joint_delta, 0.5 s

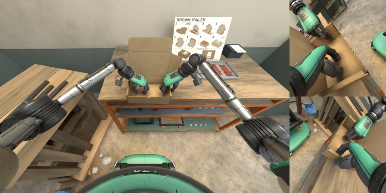R joints 44 33 -33 92 69 -89 -56, 499 -150 47, 3 -14 -99, 3 99 -14, 19, tips 15 43 123, 23 77 125, 6 77 125, -10 42 60, -21 40 54. L joints 60 26 -59 77 84 -71 -56, 516 27 17, 0 1 -100, 5 100 1, 27, tips 16 -26 124, 24 -68 125, 6 -68 125, -10 -41 64, -22 -39 59. Torso joints 233. Base. Head 0 46. Camera 135 0 495, 59 0 -81, 0 -100 0

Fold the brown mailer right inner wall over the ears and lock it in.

R501499502494504502495484t504526487i499487498m499487496r500501498l500501499 L491497496484498507485503t499501500i500499501m500498501r500500499l500500500 B500500500 E501500
